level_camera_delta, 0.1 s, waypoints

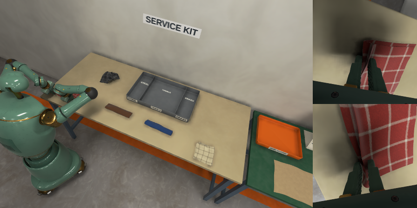R -658 1267 1012, 11 95 28, 33 -30 89, 13. L -844 1267 1091, 10 95 29, 34 -31 89, 13. Base. Camera 1287, 5 78 62, 100 -7 0

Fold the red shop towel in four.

R499497496494500503509 L499497496494500502514 B500500500
